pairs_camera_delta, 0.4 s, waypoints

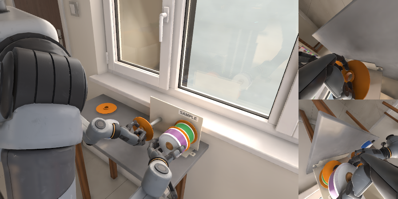R 81 184 811, 64 -37 67, -68 13 72, 96, tips 17 -12 122, 28 98 125, 6 101 124, -17 95 122. L -31 137 962, 61 -36 71, -60 -79 12, 20, tips 17 -21 108, 26 -70 109, 6 -45 64, -14 -43 57. Camera 684, 2 -87 -49

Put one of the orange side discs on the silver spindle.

R: position x=+0 y=-1 z=-1 rotation rx=+0.1 ry=+0.0 rz=-0.1 grip=-15 thumb thumb_x=-2 thumb_y=+25 thumb_z=+3 index index_x=-2 index_y=-26 index_z=+1 middle middle_x=+0 middle_y=-16 middle_z=+0 ring ring_x=+0 ring_y=-7 ring_z=+0 | L: position x=+7 y=+11 z=+6 rotation rx=+1.8 ry=+1.4 rz=+1.8 grip=-15 thumb thumb_x=+1 thumb_y=-4 thumb_z=-1 index index_x=-1 index_y=+5 index_z=-2 middle middle_x=+0 middle_y=+0 middle_z=+0 ring ring_x=+0 ring_y=+0 ring_z=+0
